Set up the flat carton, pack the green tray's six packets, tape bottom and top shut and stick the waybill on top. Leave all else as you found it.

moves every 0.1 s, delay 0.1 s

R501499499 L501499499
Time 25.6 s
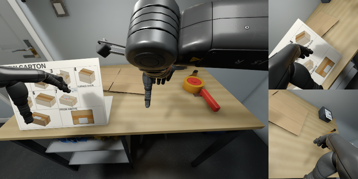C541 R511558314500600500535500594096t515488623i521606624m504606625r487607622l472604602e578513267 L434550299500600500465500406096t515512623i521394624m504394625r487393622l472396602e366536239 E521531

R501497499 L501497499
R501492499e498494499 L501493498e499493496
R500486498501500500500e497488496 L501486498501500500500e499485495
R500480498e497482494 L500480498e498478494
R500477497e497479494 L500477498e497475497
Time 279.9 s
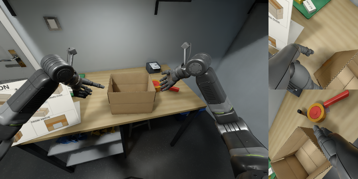C541 R526578362410538519542573554030t555604574i527644597m504653602r482645597l460622585e599595298 L448590349561572534579445474096t515513623i524396625m506393625r490460566l479461560e393579274 E485538

L470535484491493518500e488485494
L476526487493494514500e492489496
L486513493496496508500
L496503497
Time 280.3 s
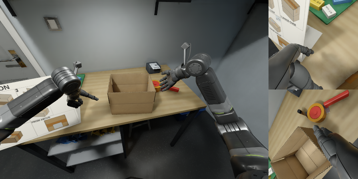C541 R526578362410538519542573554030t555604574i527644597m504653602r482645597l460622585e599595298 L435604343537588529593465488096t515513623i524396625m506393625r490460566l479461560e388574272 E485538

hold
hold
hold
L500499499
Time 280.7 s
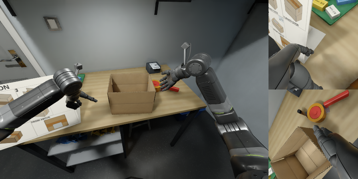C541 R526578362410538519542573554030t555604574i527644597m504653602r482645597l460622585e599595298 L435605342536589529593466489096t515513623i524396625m506393625r490460566l479461560e388574272 E485538

hold
L501499499
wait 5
R500498499 L499498499
R500492499e499495499 L499492499e504505499
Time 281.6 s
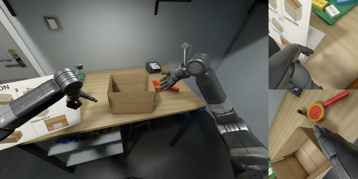C541 R526578362410538519542573554030t555604574i527644597m504653602r482645597l460622585e599595298 L435604342536589529593466489096t515513623i524396625m506393625r490460566l479461560e388574272 E485538

R500484498e498487499 L499484499e509505498
R500475498501500500500e497480499 L500476498e513502498
R500472498e496476500 L500472498e514498499
R499472499e496476500 L500472499e514494499
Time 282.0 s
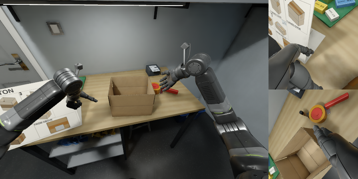C540 R526577364410538520542572555030t555604574i527644597m504653602r482645597l460622585e597595300 L435603345536589529593466489096t515513623i524396625m506393625r490460566l479461560e392581274 E485538

R499474499e496476500 L500475499e512491498
R499476499e497477499 L499477499e511490498
R499478499e498478498 L499478499e510490498
R499478499e497479499 L499478499e510489498
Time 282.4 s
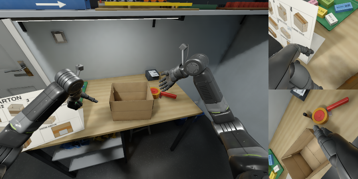C539 R525577366410538520542572555030t555604574i527644597m504653602r482645597l460622585e596597302 L434603347536589529593466489096t515513623i524396625m506393625r490460566l479461560e395587276 E485538

R499479499e497480499 L500479499e507486498
R500479499e497481499 L500480499e505483498
R500484499e498483496 L499485499e502483497
R499491499e497491497 L499491499e500489497
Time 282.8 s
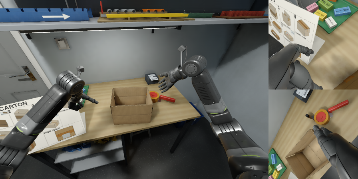C538 R525578368410538520542572555030t555604574i527644597m504653602r482645597l460622585e594598303 L434605348536589529593466489096t515513623i524396625m506393625r490460566l479461560e398591276 E485538

hold
R499499498
hold
hold
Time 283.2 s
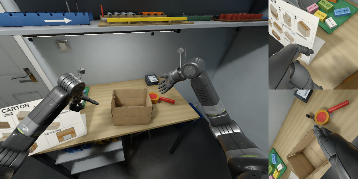C538 R525580368410538520542572555030t555604574i527644597m504653602r482645597l460622585e594598302 L433606348536589529593466489096t515513623i524396625m506393625r490460566l479461560e398591276 E485538

hold
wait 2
B501501499
B504508491
B511521478
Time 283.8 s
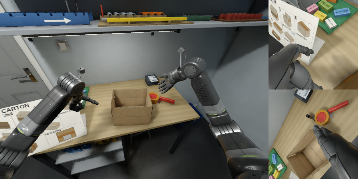C538 R524580368410538520542572555030t555604574i527644597m504653602r482645597l460622585e593598302 L433606349536589529593466489096t515513623i524396625m506393625r490460566l479461560e396590276 E485538

B519534465
B525544455
L494502501 B528549449
B528549449
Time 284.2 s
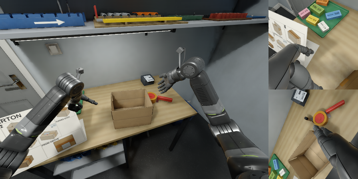C538 R523579368410538520542572555030t555604574i527644597m504653602r482645597l460622585e593598303 L432606348536588529593465489096t515513623i524396625m506393625r490460566l479461560e397591276 E485538

B525543454
B519534464
B512521477
B505508491
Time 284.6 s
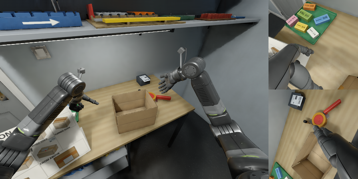C538 R525580368410539520543572554030t555604574i527644597m504653602r482645597l460622585e597598302 L434607348537589529593465489096t515513623i524396625m506393625r490460566l479461560e401590274 E485538

hold
B500500499
B501502498
B501504497
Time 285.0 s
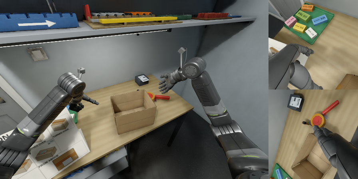C538 R525580368410538520542572555030t555604574i527644597m504653602r482645597l460622585e593598302 L433606348536589529593466489096t515513623i524396625m506393625r490460566l479461560e397590276 E485538

B502505496
B503506495
B503506494
B503506493
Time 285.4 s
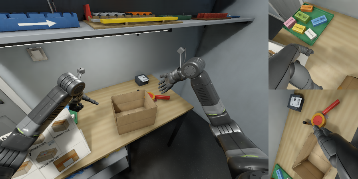C538 R525580368410538520542572555030t555604574i527644597m504653602r482645597l460622585e594598302 L433606348536589529593466489096t515513623i524396625m506393625r490460566l479461560e398590275 E485538

B504507492
B504507492
B504508492
B505509491
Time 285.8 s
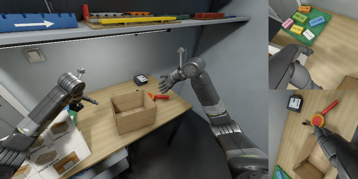C538 R525580368410538520542572555030t555604574i527644597m504653602r482645597l460622585e594598302 L433606348536589529593466489096t515513623i524396625m506393625r490460566l479461560e398590276 E485538

B505509491
B505509491
B505509490
B505510490
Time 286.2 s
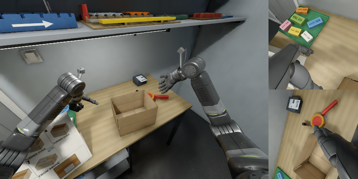C538 R525580368410538520542572555030t555604574i527644597m504653602r482645597l460622585e594598302 L434606348536589529593466489096t515513623i524396625m506393625r490460566l479461560e398590276 E485538

B505510490
B505509490
B505509490
B505509491
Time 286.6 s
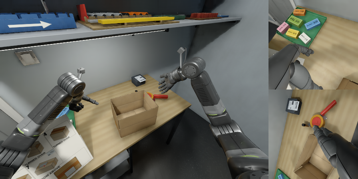C538 R525580368410538520542572555030t555604574i527644597m504653602r482645597l460622585e594598302 L434606348536589529593466489096t515513623i524396625m506393625r490460566l479461560e398590276 E485538

B504509492
B504508492
B504508492
B504507492
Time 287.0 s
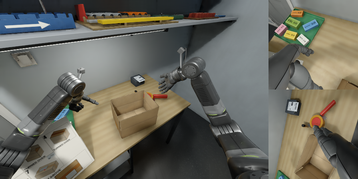C538 R525580368410538520542572555030t555604574i527644597m504653602r482645597l460622585e594598302 L434606348536589529593466489096t515513623i524396625m506393625r490460566l479461560e398590276 E485538

B503506493
B503505495
B503505496
B502504496
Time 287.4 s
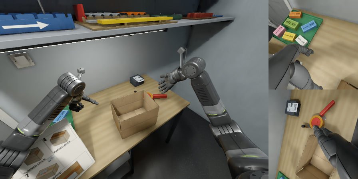C538 R525580368410538520542572555030t555604574i527644597m504653602r482645597l460622585e594598302 L434606348536589529593466489096t515513623i524396625m506393625r490460566l479461560e398590276 E485538

B501503496
B501502497
hold
hold
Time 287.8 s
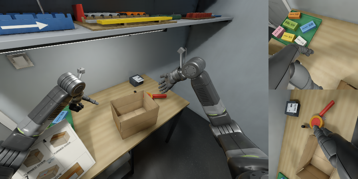C538 R525580368410538520542572555030t555604574i527644597m504653602r482645597l460622585e594598302 L434606348536589529593466489096t515513623i524396625m506393625r490460566l479461560e398590276 E485538

hold
B501501499
B501502498
B501503498
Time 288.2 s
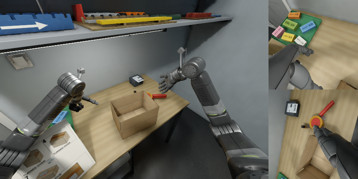C538 R525580368410538520542572555030t555604574i527644597m504653602r482645597l460622585e594598302 L433606348536589529593466489096t515513623i524396625m506393625r490460566l479461560e397590276 E485538

B501503498
B502503497
B502504496
B502504495
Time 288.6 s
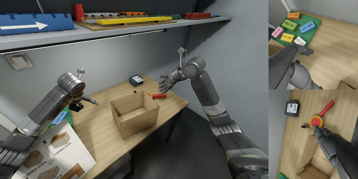C538 R525580368410538520542572555030t555604574i527644597m504653602r482645597l460622585e594598302 L433606348536589529593466489096t515513623i524396625m506393625r490460566l479461560e398590276 E485538

B502504495
B502504496
B502505496
B503505495
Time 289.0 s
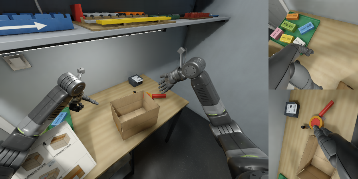C538 R525580368410538520542572555030t555604574i527644597m504653602r482645597l460622585e594598302 L433606348536589529593466489096t515513623i524396625m506393625r490460566l479461560e398590276 E485538

B503505495
B502504495
B502504495
B502504496
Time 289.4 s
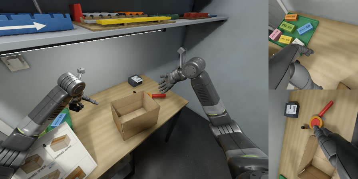C538 R525580368410538520542572555030t555604574i527644597m504653602r482645597l460622585e594598302 L434606348536589529593466489096t515513623i524396625m506393625r490460566l479461560e398590276 E485538

B502504496
B502504496
B502503497
B502503498
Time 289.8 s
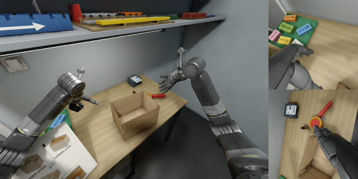C538 R525580368410538520542572555030t555604574i527644597m504653602r482645597l460622585e594598302 L433606349536589529593466489096t515513623i524396625m506393625r490460566l479461560e398590276 E485538

B501502498
hold
B500501499
hold
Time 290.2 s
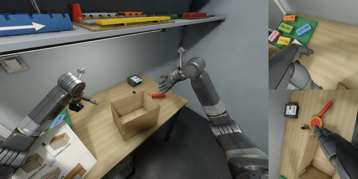C538 R525580368410538520542572555030t555604574i527644597m504653602r482645597l460622585e594598302 L434606348536589529593466489096t515513623i524396625m506393625r490460566l479461560e398590276 E485538

hold
hold
hold
hold
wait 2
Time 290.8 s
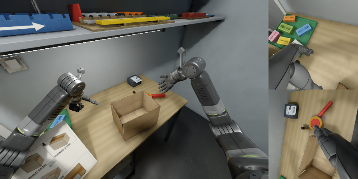C538 R525580368410538520542572555030t555604574i527644597m504653602r482645597l460622585e594598302 L434606348536589529593466489096t515513623i524396625m506393625r490460566l479461560e398590276 E485538

hold
E507500
E530502
E562505
E596507
E621509
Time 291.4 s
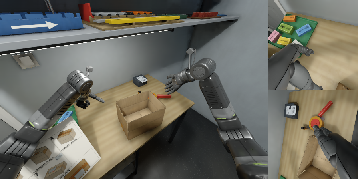C539 R546580363414538533550572547030t555604574i527644597m504653602r482645597l460622585e604598287 L453606357540589523590466475096t515513623i524396625m506393625r490460566l479461560e406590291 E494539

E631510
E626510
E607508
E575506
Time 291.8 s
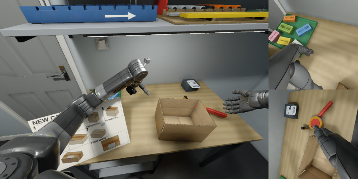C541 R608579320443538573568572515030t555604574i527644597m504653602r482645597l460622585e619597225 L526605363546589499564466432096t515513623i524396625m506393625r490460566l479461560e452589331 E525541

hold
hold
hold
hold
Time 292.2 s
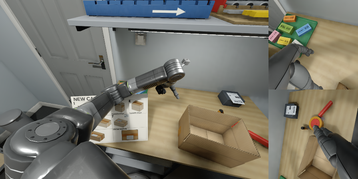C542 R624578298458538583569572502030t555604574i527644597m504653602r482645597l460622585e616597202 L551605356545589490550466421096t515513623i524396625m506393625r490460566l479461560e472589338 E536542

hold
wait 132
Le494487507
Le490475513
Le486466516
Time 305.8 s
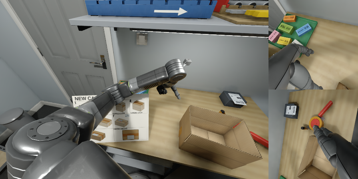C542 R624578297459538583569572501030t555604574i527644597m504653602r482645597l460622585e616597202 L552605356545589490550466420096t515513623i524396625m506393625r490460566l479461560e472588339 E537542

Le487464515
Le490465512
Le492465510
Le494464508
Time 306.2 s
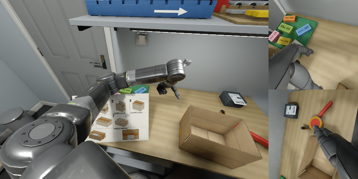C542 R624578297459538583569572501030t555604574i527644597m504653602r482645597l460622585e616597201 L552605356545589490550466420096t515513623i524396625m506393625r490460566l479461560e467571345 E537542

Le494462507
Le495462505
Le497463503
Re500500500 L499498499e500463501
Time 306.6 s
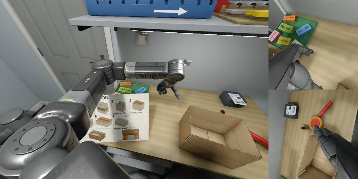C542 R624578297459538583569572501030t555604574i527644597m504653602r482645597l460622585e616597202 L552605356545589490550466420096t515513623i524396625m506393625r490460566l479461560e465556348 E537542

Le501462499
Le501464498
hold
Le501490499
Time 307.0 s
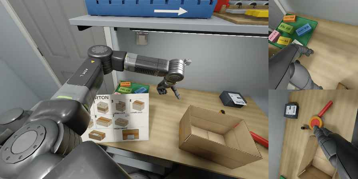C542 R624578297459538583569572501030t555604574i527644597m504653602r482645597l460622585e616597201 L552605356545589490550466420096t515513623i524396625m506393625r490460566l479461560e465546347 E537542

hold
hold
hold
hold
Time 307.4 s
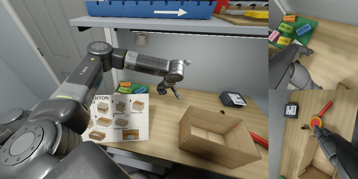C542 R624579297459538583569572501030t555604574i527644597m504653602r482645597l460622585e616597201 L552605356545589490550466420096t515513623i524396625m506393625r490460566l479461560e465543347 E537542

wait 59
R515500484 L488508517501499502500t500497501i500501500m500503500
R532502469 L478517535502498504500t500495502i500503501
R543503460 L471523545503498506500t500493502i500501500m500501500e483510502
R542503460 L471522545503498506500t500487503i500502501m500503501r500500499l500500499e486507501
